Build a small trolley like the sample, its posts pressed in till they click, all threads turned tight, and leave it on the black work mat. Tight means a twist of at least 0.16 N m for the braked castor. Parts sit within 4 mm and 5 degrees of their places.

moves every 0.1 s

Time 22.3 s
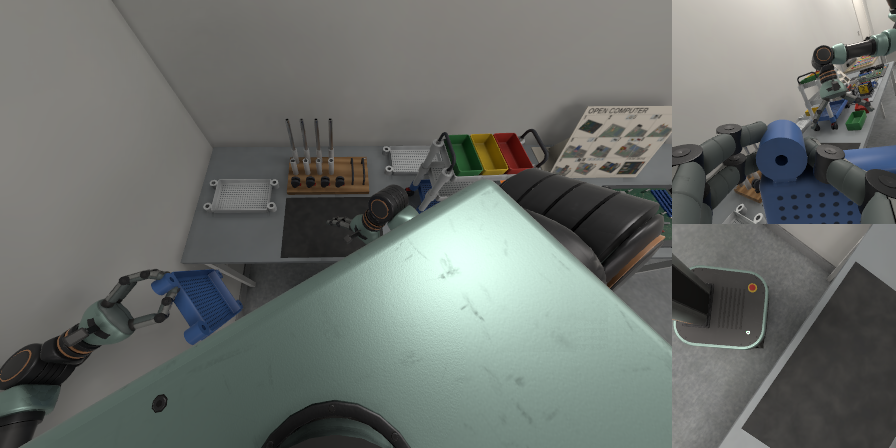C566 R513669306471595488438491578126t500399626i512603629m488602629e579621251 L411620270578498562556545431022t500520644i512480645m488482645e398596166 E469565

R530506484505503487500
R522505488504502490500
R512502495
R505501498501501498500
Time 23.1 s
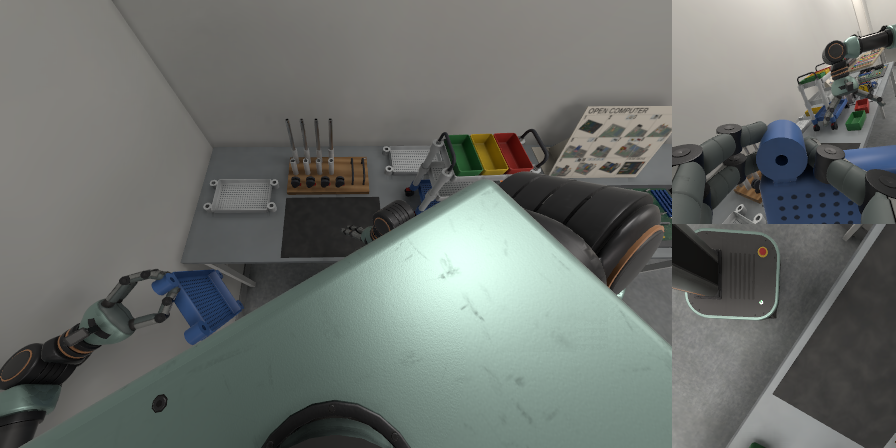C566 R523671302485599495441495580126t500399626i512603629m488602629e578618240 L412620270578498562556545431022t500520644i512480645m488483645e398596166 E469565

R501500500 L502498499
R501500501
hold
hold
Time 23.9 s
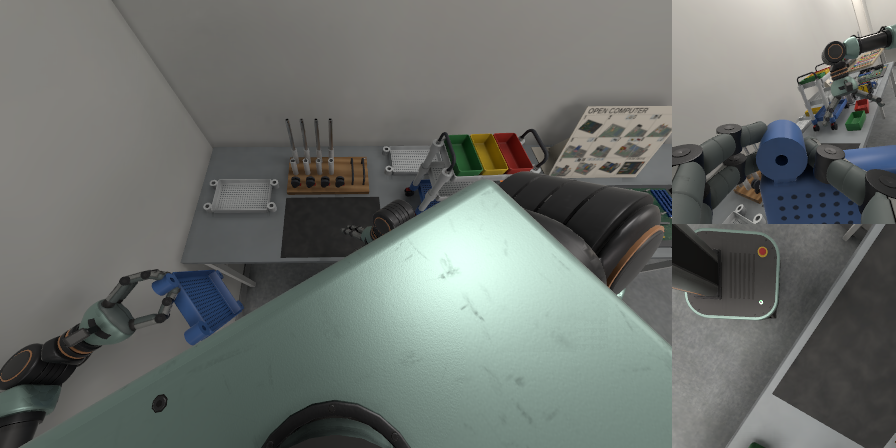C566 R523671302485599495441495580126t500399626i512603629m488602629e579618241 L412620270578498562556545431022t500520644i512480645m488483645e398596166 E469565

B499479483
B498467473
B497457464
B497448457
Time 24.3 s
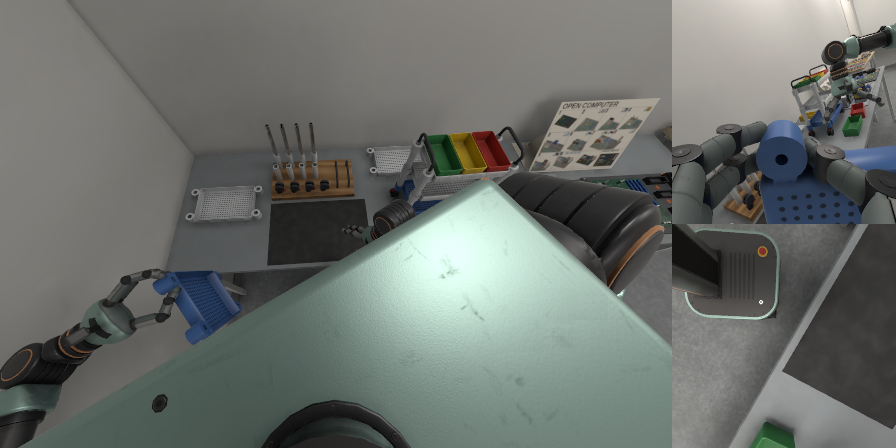C566 R524671303485599495440495580126t500399626i512603629m488602629e581618242 L413620271578498562556545431022t500520644i512480645m488483645e400596166 E469565

B496441450
L502498499 B496435446
B495432443
B495430441
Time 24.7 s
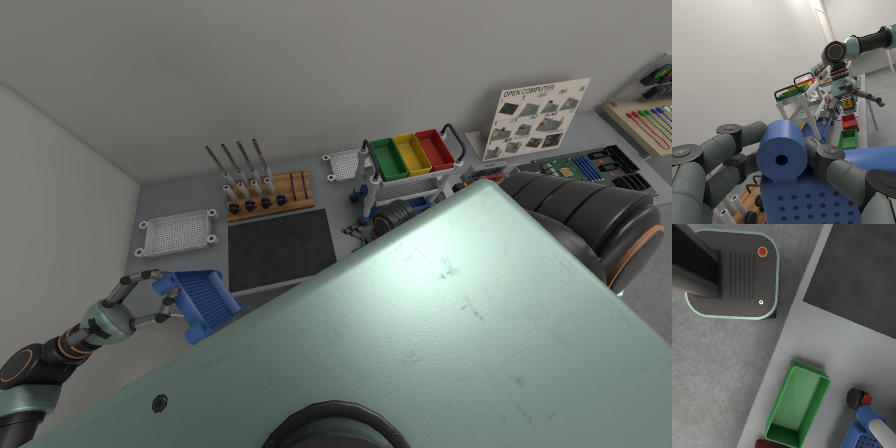C566 R523671302485599495441495580126t500399626i512603629m488602629e583618241 L412620270578498562556545431022t500520644i512480645m488483645e400596169 E469565

B494429439
B494432442
B495436446
B496441450
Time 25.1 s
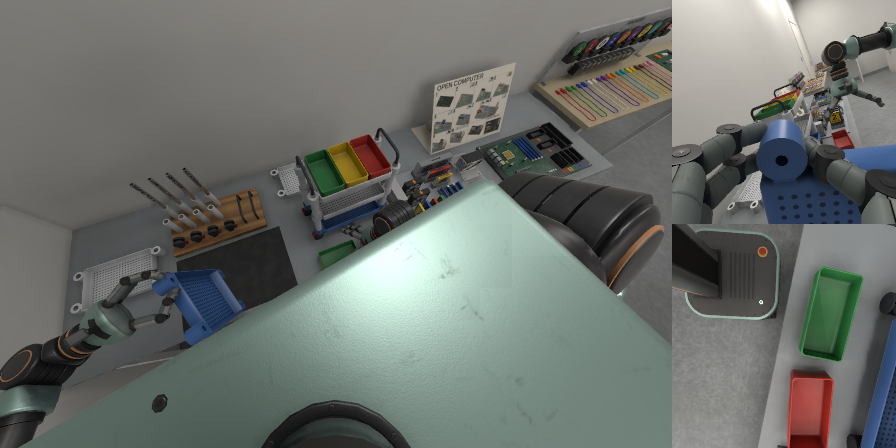C566 R523671301484599495441495580126t500399626i512603629m488602629e578618239 L412620270578498562556545431022t500520644i512480645m488483645e397596164 E469565

B497448456
B497458464
B498468473
B499478481
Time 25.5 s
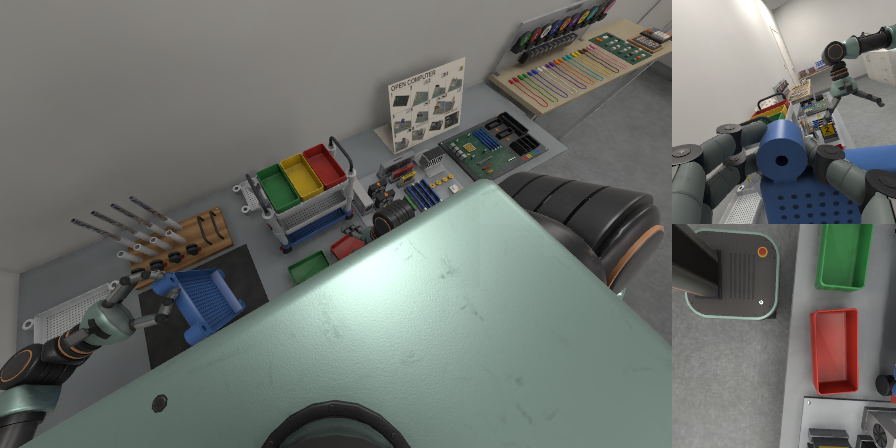C566 R523671301484599494441495580126t500399626i512603629m488602629e577618240 L411620270578498562556545431022t500520644i512480645m488483645e397596164 E469565

B500489491
hold
hold
Lt500468484m500526487
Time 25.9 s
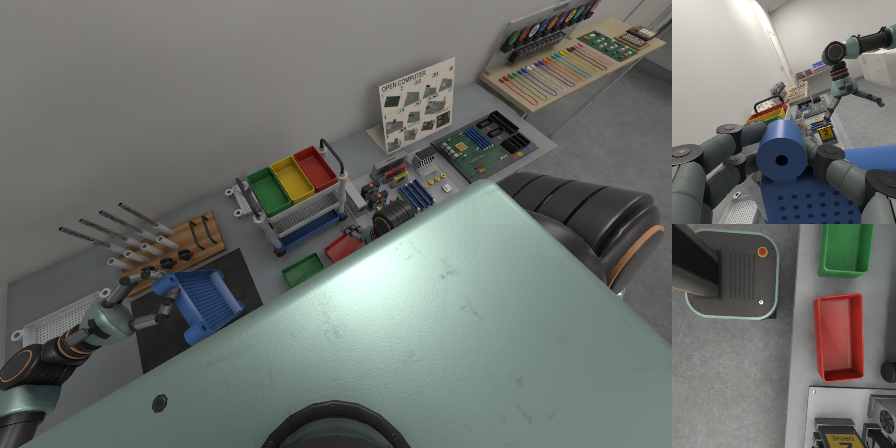C566 R523671302485599495441495580126t500399626i512603629m488602629e578618240 L412620270578498562556545431022t500520644i512480645m488483645e398596165 E469565

hold
hold
hold
hold
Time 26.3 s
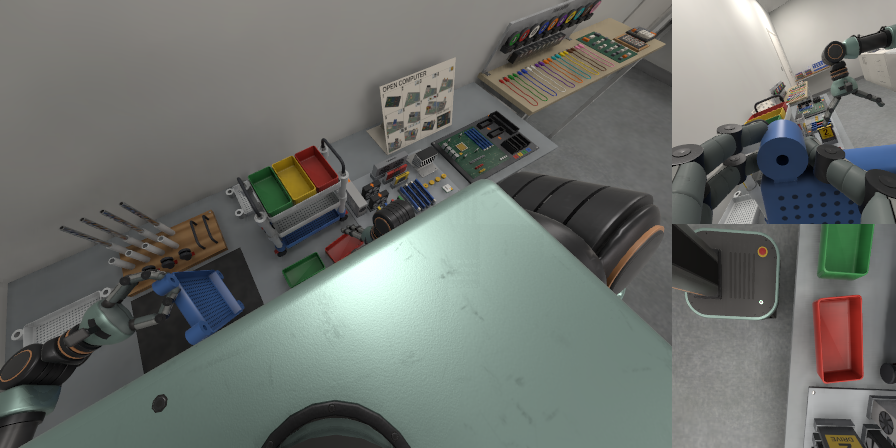C566 R523671302485599495441495580126t500399626i512603629m488602629e578618240 L412620270578498562556545431022t500520644i512480645m488483645e398596165 E469565

hold
hold
E505499
E522497
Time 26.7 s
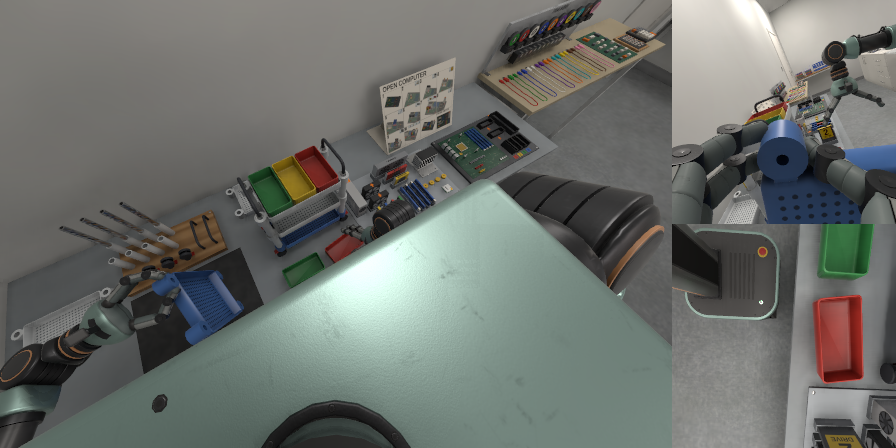C566 R523671302485599495441495580126t500399626i512603629m488602629e579618241 L412620270578498562556545431022t500520644i512480645m488483644e398596166 E469565

L502499500 E552492
E587487
E619483
E641480
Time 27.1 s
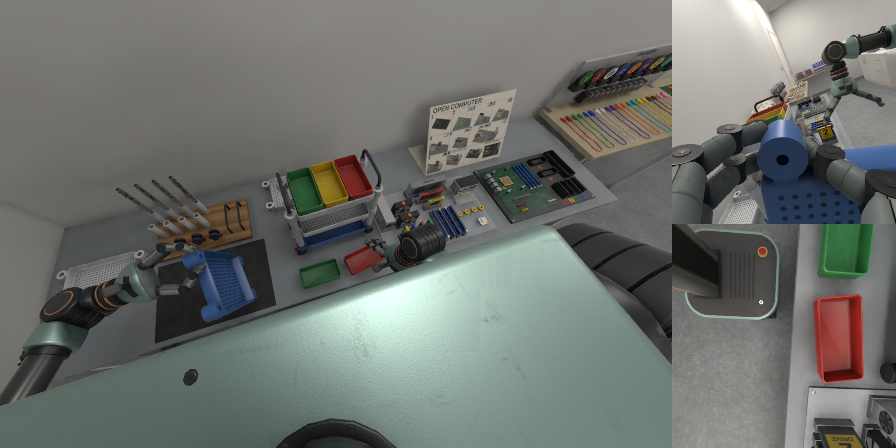C563 R541672292484599499466495594126t500399626i512603629m488602629e577618217 L425621293593498538534545418022t500520644i512480645m488483644e382597196 E486563

E653478
E652478
E639479
E615483
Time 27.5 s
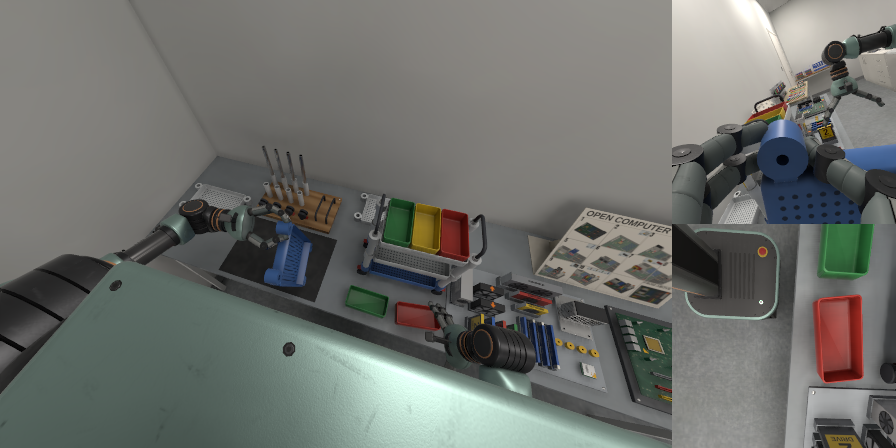C559 R566673260486599508520495598126t500399626i512603629m488602629e557620178 L467622322599498484486545412022t500520644i512480645m488483644e380598262 E517558

E580488
hold
hold
hold
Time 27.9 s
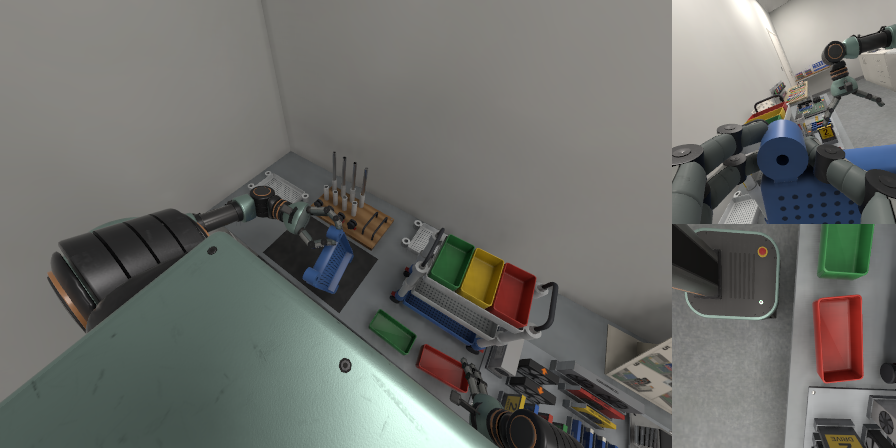C556 R571674236489599512552495585126t500399626i512603629m488602629e535621162 L500623327587498451457545422022t500520644i512480645m488483644e397599300 E537555

hold
hold
hold
hold
L494500507501499500500
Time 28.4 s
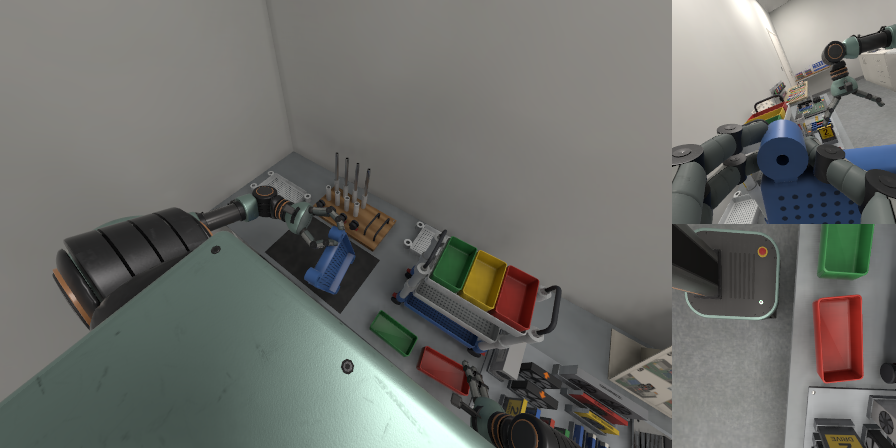C556 R571674235490599512552495585126t500399626i512603629m488602629e535621161 L500623327587498451457545422022t500520644i512480645m488483644e398599301 E537555

L487503517
L479505528502498500500
L474507534502497500500
L470507537502497501500
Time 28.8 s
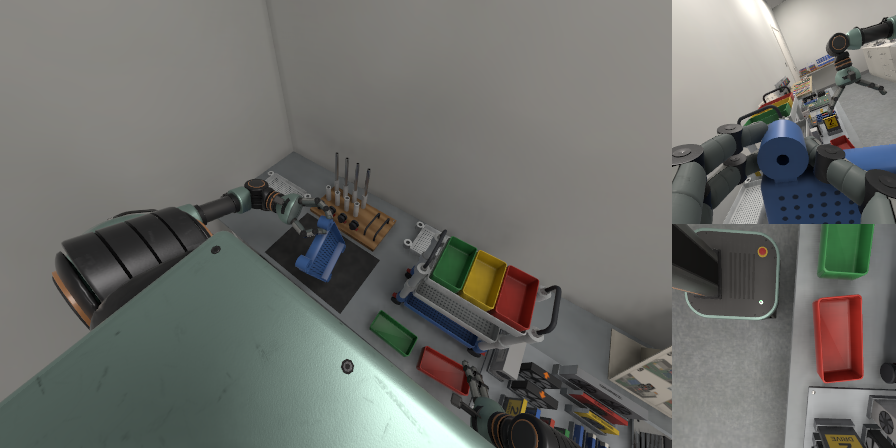C556 R571674235490599512552495585126t500399626i512603629m488602629e535621161 L491626339589499454459547422022t500520644i512480645m488483644e398597305 E537555

L469507537503496501500
L469505536503496501500
L468505535503495501500
L468505534503495501500
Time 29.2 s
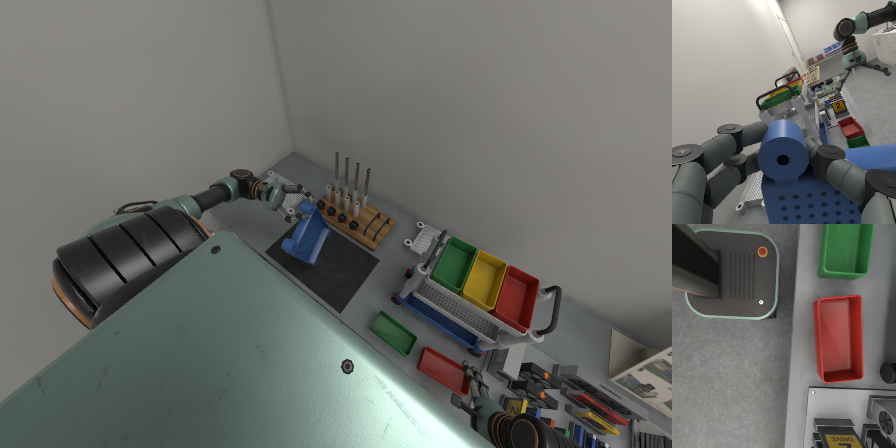C556 R571674235490599512552495585126t500399626i512603629m488602629e535621161 L478629355591502459464550421022t500520644i512480645m488483644e400596309 E537555

L467505534503494501500
L466505533504494501500
L466506531504493501500
L466508530504492502500
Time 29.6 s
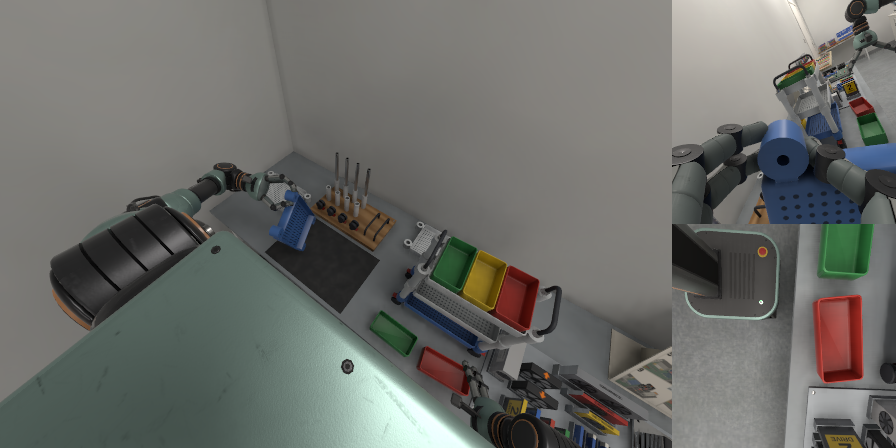C556 R571674235490599512552495585126t500399626i512603629m488602629e535621161 L463633369595505468470554421022t500521644i512480645m488483644e405597314 E537555

L469511527504492502500
L476513521503493502500
L484512513503494502500
L492507505502496501500
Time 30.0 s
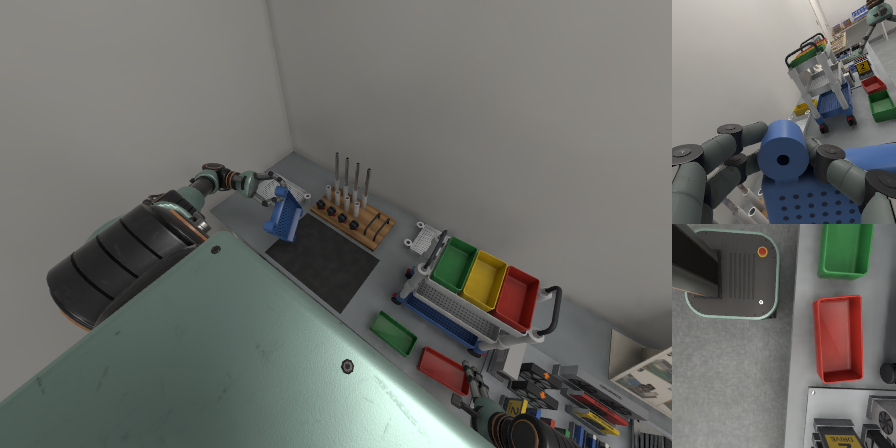C556 R571674235490599512552495585126t500399626i512603629m488602629e535621161 L454638377597508477477557421022t500521644i512480645m488483644e412598320 E537555

hold
hold
hold
hold
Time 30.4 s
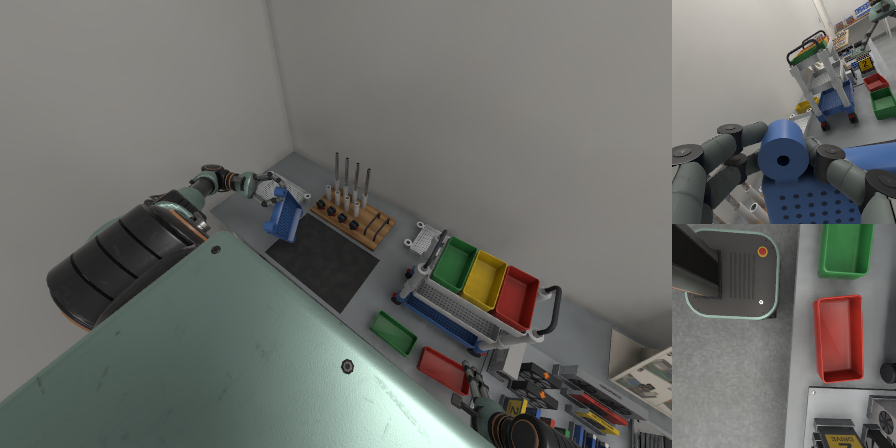C556 R571674235490599512552495585126t500399626i512603629m488602629e535621161 L454639378597508478477557421022t500521644i512480645m488483644e413598321 E537555

hold
L501497499
hold
L501497499
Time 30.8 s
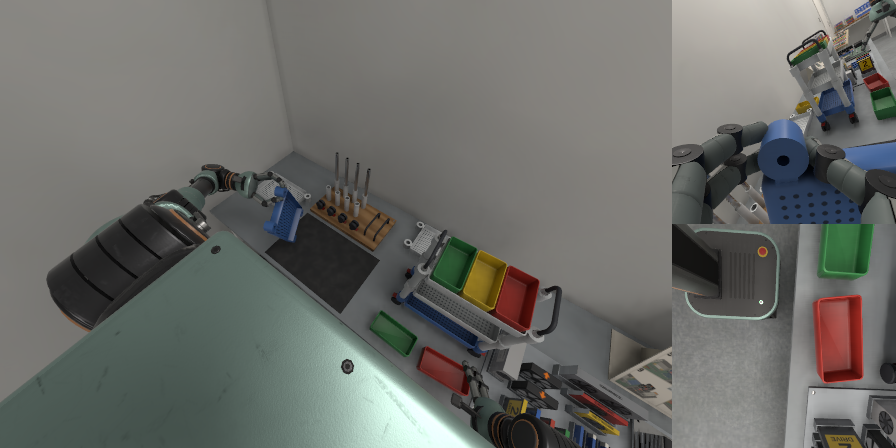C556 R571674235490599512552495585126t500399626i512603629m488602629e535621161 L454638378597508478477557421022t500521644i512480645m488483644e413598321 E537555

hold
hold
hold
L501501498500501501500
L501505498500501502500
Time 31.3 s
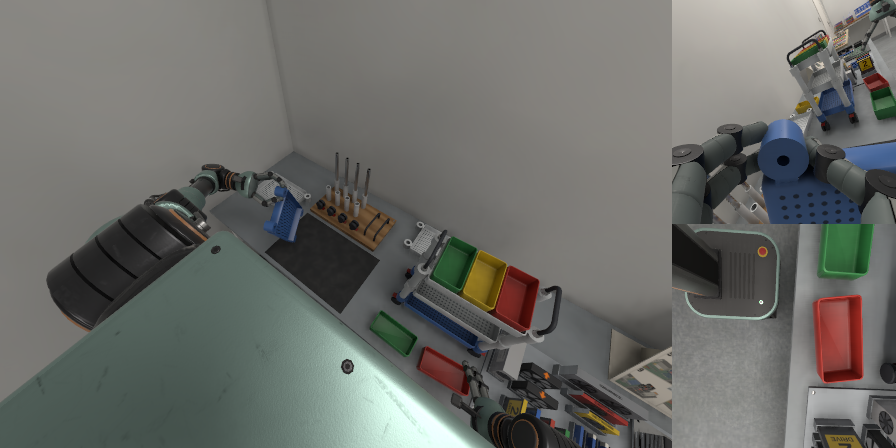C556 R571674235490599512552495585126t500399626i512603629m488602629e535621161 L454639378597509478477557421022t500521644i512480645m488483644e413598321 E537555

L502507498501501503500
L505506497502501504500
L514504495502501506500
L522501492502500509500
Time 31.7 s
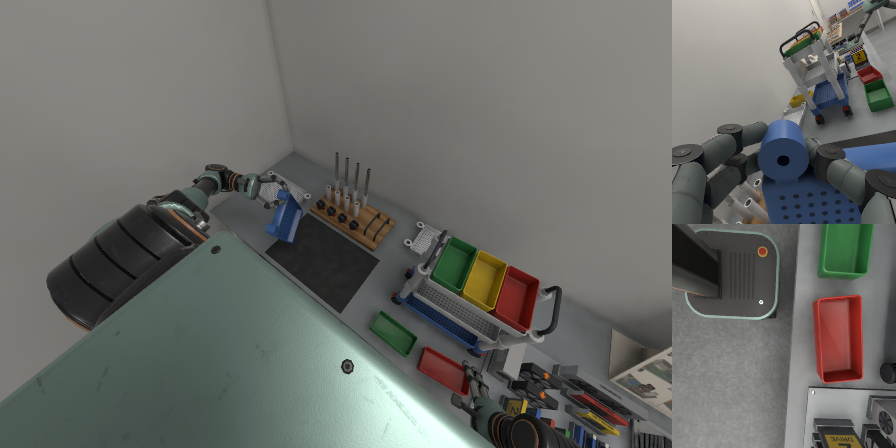C556 R571674235490599512552495585126t500399626i512603629m488602629e535621161 L457642377596514476473557422022t500521644i512480645m488483644e413599320 E537555

L532501489503500512500
L539503487504500515500
L544506487505500516500
L546509487505499517500
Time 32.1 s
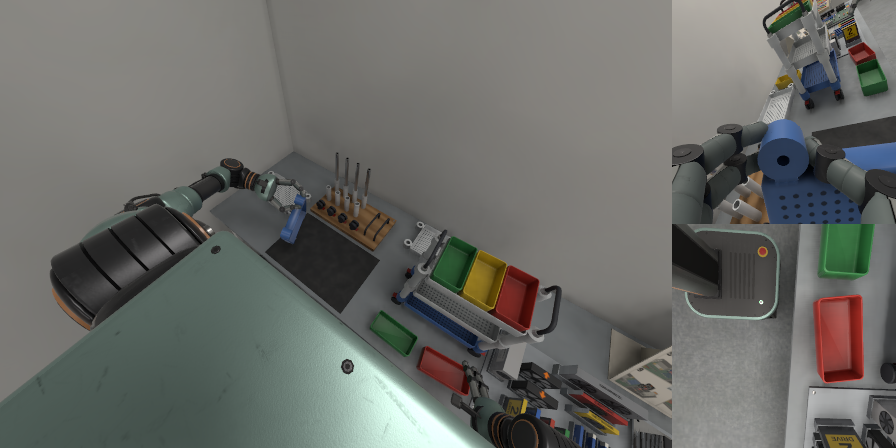C556 R571674235490599512552495585126t500399626i512603629m488602629e535621161 L472645373591534477461554425022t500521644i512480645m488483644e404595314 E537555

L546513487504499518500
L544516487504500518500
L543520487505500518500
L542522488505500518500
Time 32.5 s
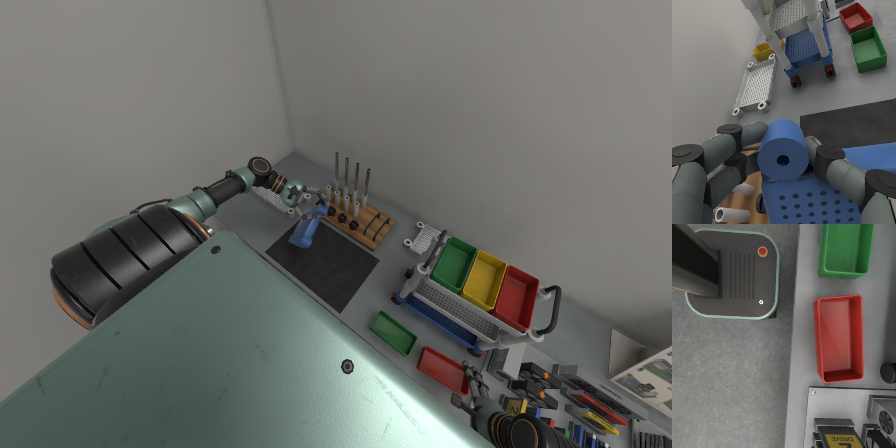C556 R571674235490599512552495585126t500399626i512603629m488602629e535621161 L490652368580557480449547428022t500520644i512480645m488483644e407601312 E537555

L539525489505499518500
L537527490505499518500
L535530490505500517500
L534533491505500518500
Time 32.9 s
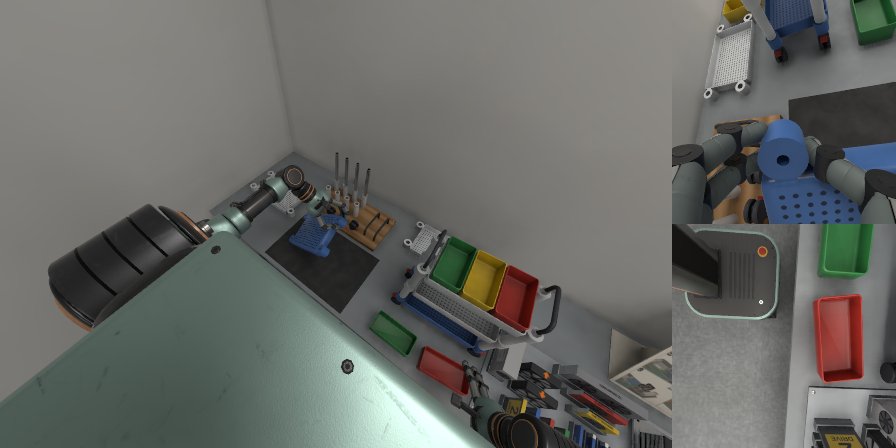C556 R571674235490599512552495585126t500399626i512603629m488602629e534621161 L506664364564575485439538431022t500520644i512480645m488483644e423616308 E537555

L532536491505500518500
L529537492505500518500
L526539492505500518500
L524541493505500518500
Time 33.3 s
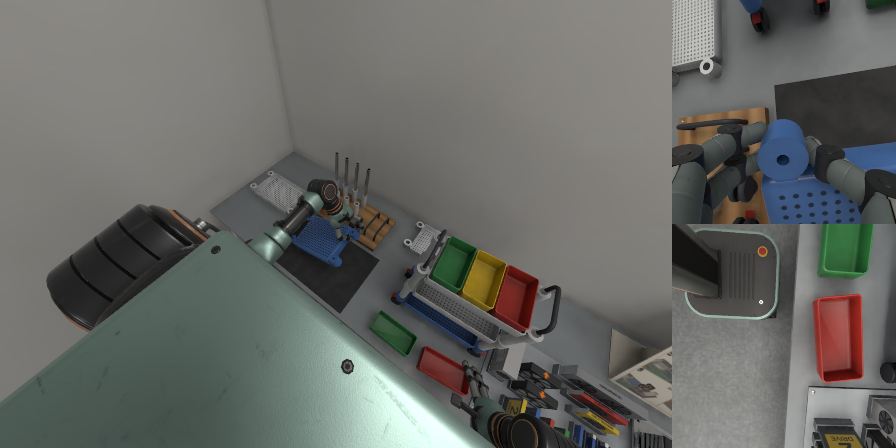C556 R571674235490599512552495585126t500399626i512603629m488602629e534621161 L518680361543590490430526433022t500520644i512480645m488483644e448626302 E537555

L521541493505500518500
L518542494505500518500
L515544495505500518500
L512543496506500517500
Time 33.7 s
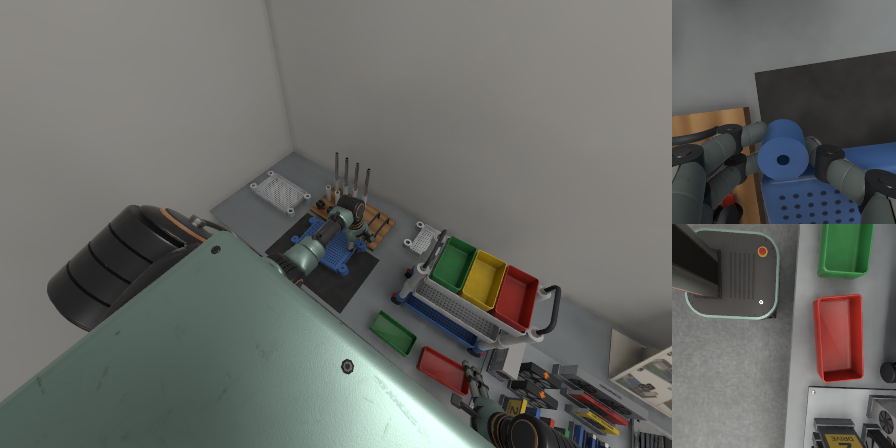C556 R571674235490599512552495585126t500399626i512603629m488602629e534621161 L525699359519598495425512434022t500520644i512480645m488483644e469626298 E537555

L508537497505500515500
L506530498504500512500
L503522499503500509500
L501515499502500506500
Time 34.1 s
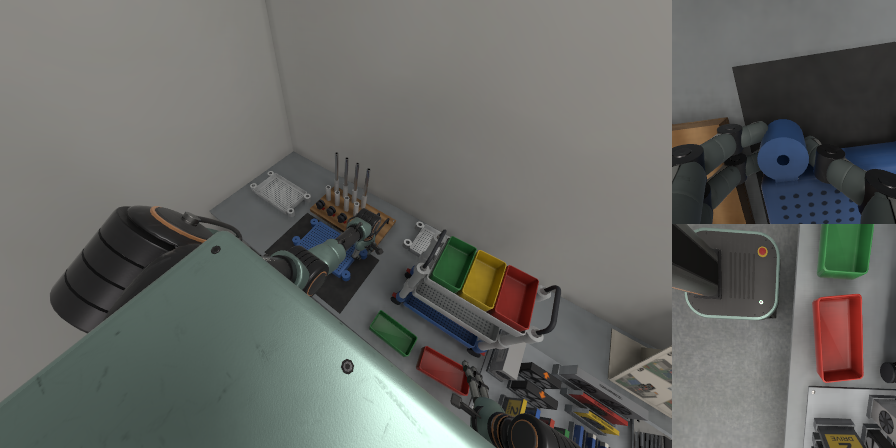C556 R571674235489599512552495585126t500399626i512603629m488602629e534621161 L528712358502600501424502435022t500520644i512480645m488483644e481622301 E537555

L500511499502500505500
L500507499
L500505499501500502500
hold
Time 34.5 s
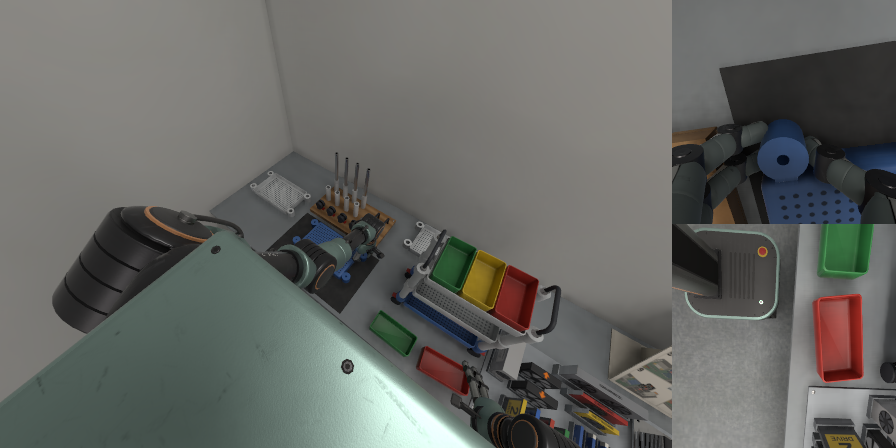C556 R571674235489599512552495585126t500399626i512603629m488602629e534621161 L528717358497600503424499435022t500520644i512480645m488483644e485619304 E537555

hold
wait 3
L498499499
hold
hold
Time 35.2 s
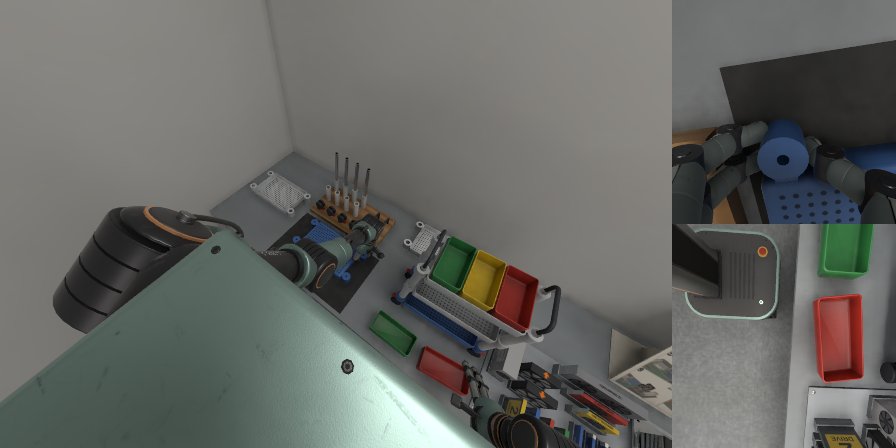C556 R571674235489599512552495585126t500399626i512603629m488602629e534621161 L528717358497600503424499435022t500520644i512480645m488483644e485619304 E537555

Rt500505505i500494504m500494504 L499499499t500477490i500520492m500519491
Rt500512510i500486508m500487508 L500497498t500493498i500506498m500506498
Rt500512510m500487508 L501489498t500501500i500499500m500499500
Rt500511509i500489507m500488508 L500479499500497500500
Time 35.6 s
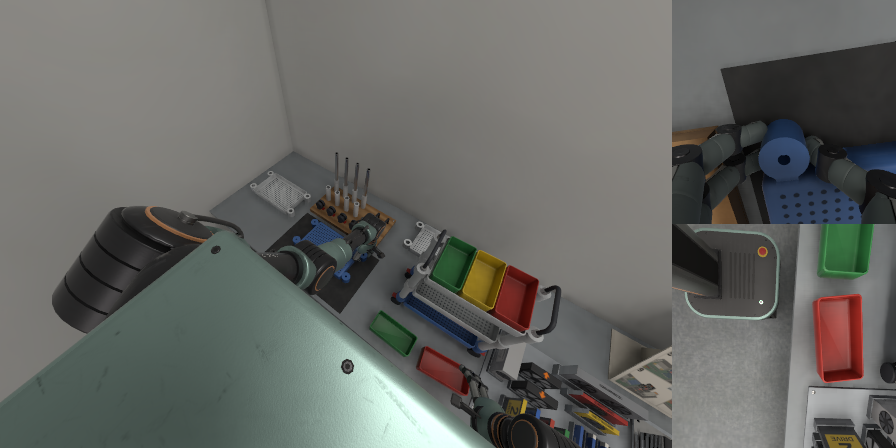C556 R571674235489599512552495585126t500408634i512592635m488591635e534621161 L528715358496600503424499435025t500522645i512479645m488482645e485620303 E537555

Rt500510508i500489508m500489508 L497472502500486500500t500501500i500499500m500499500
Rt500510507i500489508m500488508 L494472505499474501500t500501500i500498500m500498500
Rt500512507i500487508m500487507 L489476510499463501500t500504500i500495500m500495500
Rt500512505i500486505m500486505 L485481514499456501500t500505500i500495501m500493501
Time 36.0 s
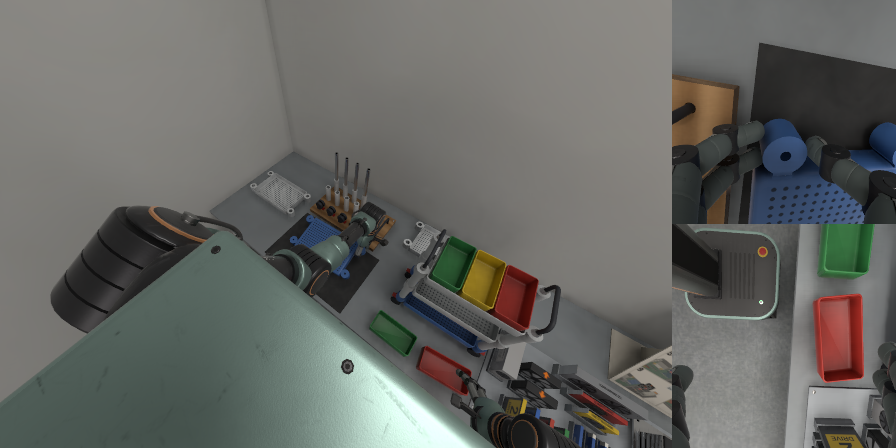C556 R571674235489599512552495585126t500421643i512578645m488577645e534621161 L526704361495600500455498411033t500526645i512476646m488476646e481622301 E537555

Rt500510503i500486503m500487502 L481485516500453501500t500505500m500494500
Rt500507501i500489501m500488501 L481486517500452500500t500502500
Ri500488500m500488500 L480487516500453500500i500499500m500498500
Rt500503500i500489500m500488500 L479488517500452501500i500499500
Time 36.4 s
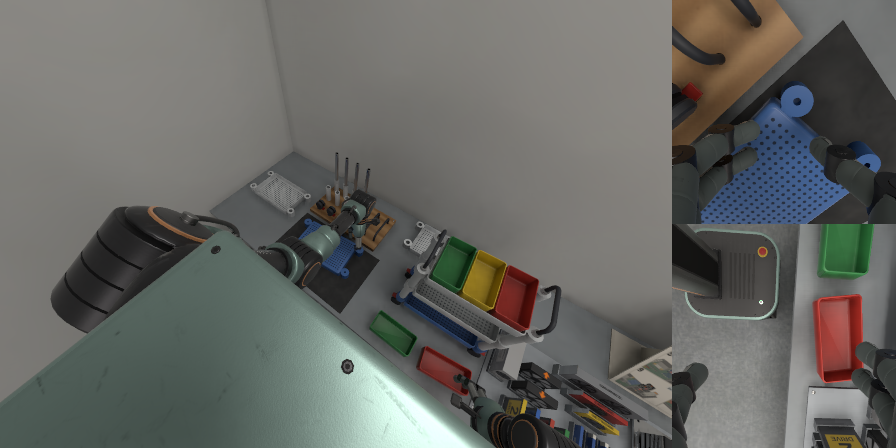C556 R571674235489599512552495585114t500430645i512562647m488561647e534621161 L518699368496600497521498402040t500529645i512473646m488471646e477621306 E537555

Rt500507500i500489500m500488500 L479489517501452501500
Rt500511500i500488500m500488500 L478489518501452501500
Rt500511500i500488500m500488500 L478490517501453500500
Rt500510500i500488500m500488500 L478490518502453500500
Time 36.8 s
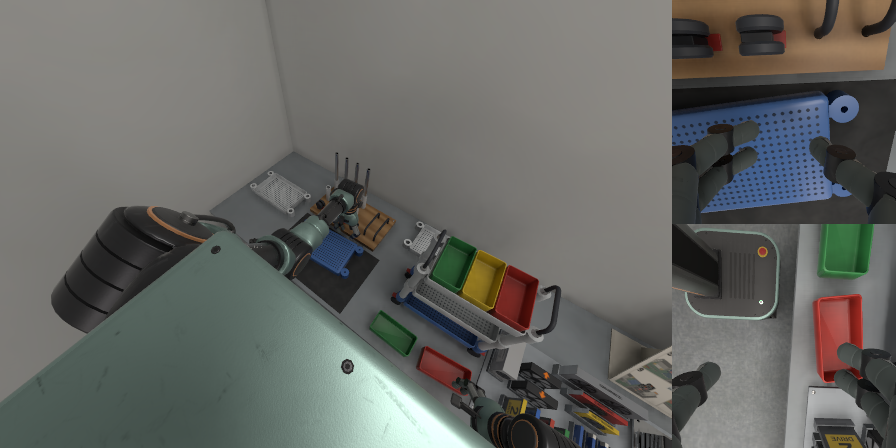C556 R571674235489599512552495585091t500440646i512550647m488548647e534621161 L510695374497600495572499431040t500529645i512473646m488471646e470620311 E537555

Rt500509500i500488500m500488500 L478491517502453501500
Rt500509500i500488500m500488500 L478491517502452501500
Rt500509500i500488500m500488500 L479491517502453501500
Rt500510500i500490500m500495500 L479491517502453500500
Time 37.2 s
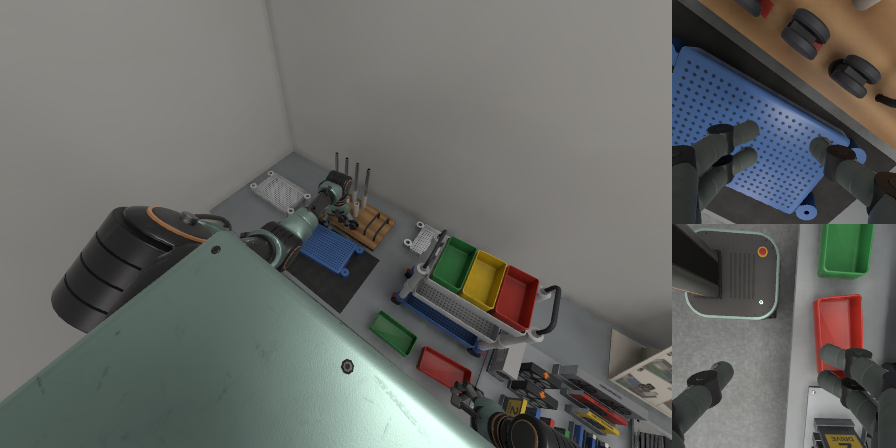C556 R571674235489599512552495585067t500451646i512536647m488535647e534621161 L502692382499600497600501491040t500529645i512473646m488471646e464619315 E537555

Rt500510500i500495500m500495500 L479491517502453500500
Rt500510500i500496500m500497500 L478491517501452501500
Rt500511500 L480491515501456501500
Rt500503499i500496499m500497499 L482492514502460500500
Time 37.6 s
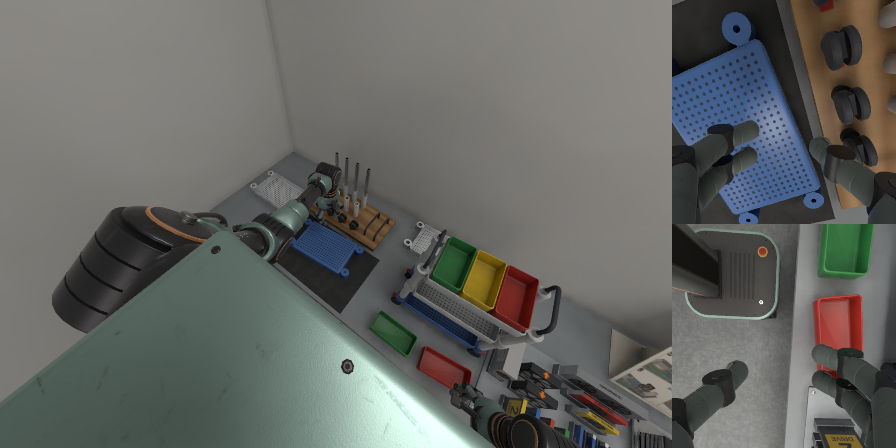C556 R571674235490599512552495585048t500464646i512530647m488530647e534621161 L492688390500600499581501559040t500529645i512473646m488471646e460616319 E537555

Rt500515497i500487497m500487497 L486494510502468500500
Rt500505500i500500499m500499500 L490495507501477500500
Rt500514497i500492498m500491498 L494496503500488500500
Rt500498501i500506501m500506501
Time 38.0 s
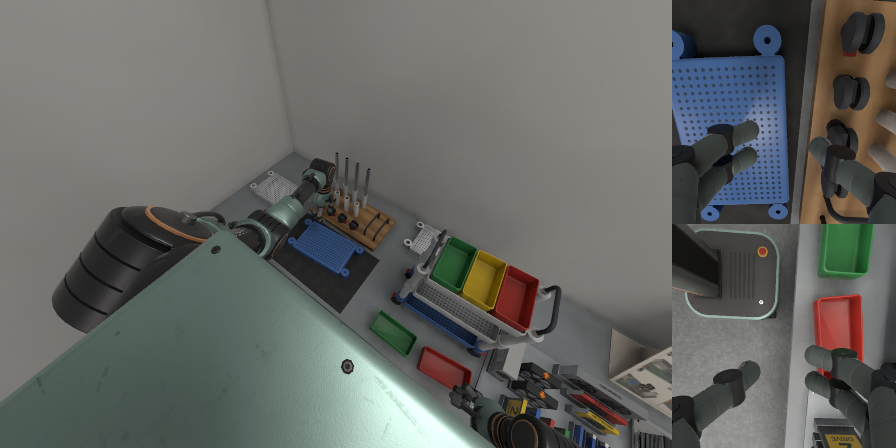C556 R571674235490599512552495585034t500473644i512524645m488524646e534621161 L489687393500600500561500579040t500529645i512473646m488471646e457615321 E537555

Rm500505501
Ri500506502
hold
hold
L501499499
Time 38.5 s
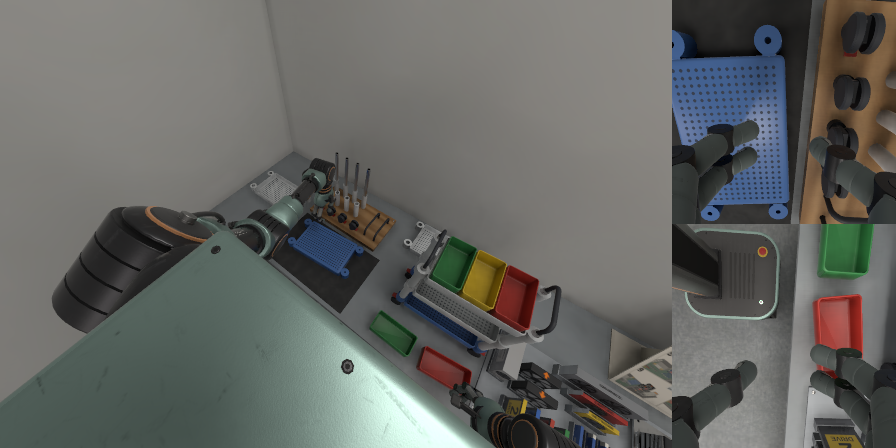C556 R571674235490599512552495585041t500470645i512529647m488529647e534621161 L489687393500600500561500579040t500529645i512473646m488471646e457615321 E537555

L501500498
hold
hold
hold
B503497500
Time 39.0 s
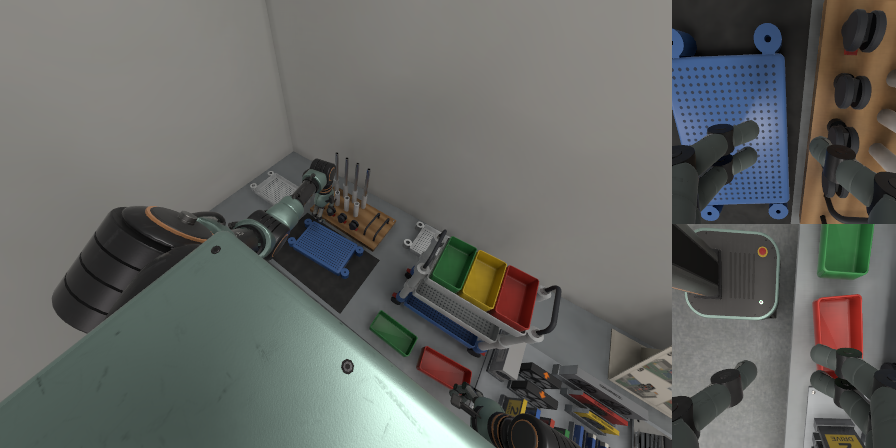C556 R571674235489599512552495585041t500470645i512529647m488529647e534621161 L489687392500600500561500579040t500529645i512473646m488471646e457615321 E537555

B510487500
B520474499
B529462499
B534457498
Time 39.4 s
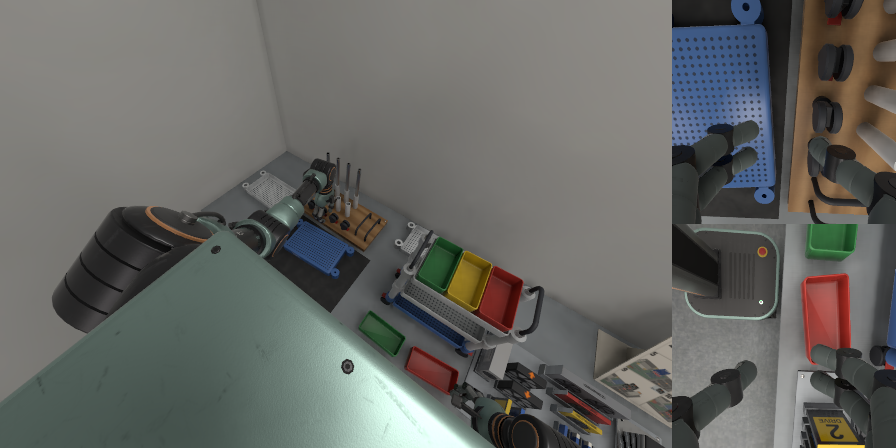C556 R572674235490599512552495585042t500470645i512529647m488529647e535621161 L491687392501600500561500579040t500529645i512473646m488471646e457615321 E537555

B533459499
B527466499
B518477499
hold
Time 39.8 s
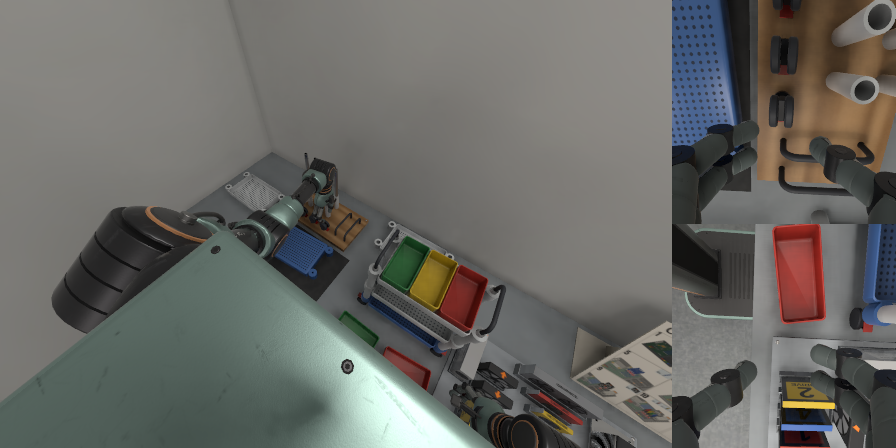C556 R569674235489599512552495585042t500470645i512529647m488529647e530620161 L487687392499600500561501579040t500529645i512473646m488471646e452615320 E537555

hold
hold
L499499500500500500500
hold
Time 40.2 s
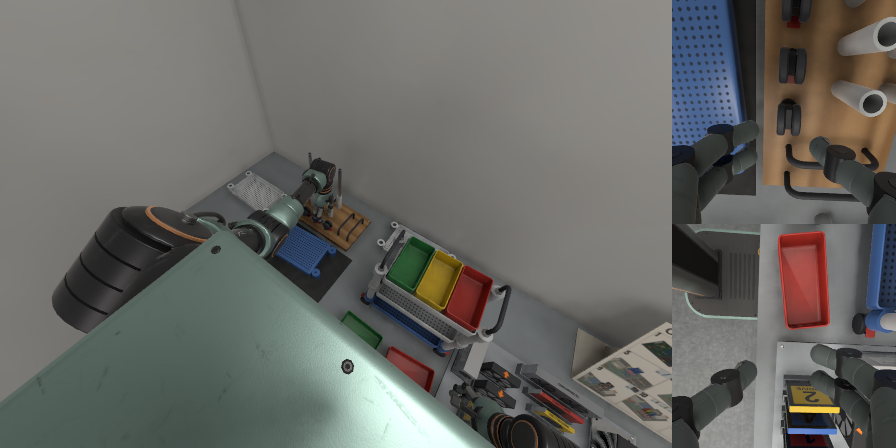C556 R572674235490599512552495585042t500470645i512529647m488529647e536621161 L490687393500600500561500579040t500529645i512473646m488471646e459615321 E537555

hold
hold
hold
hold
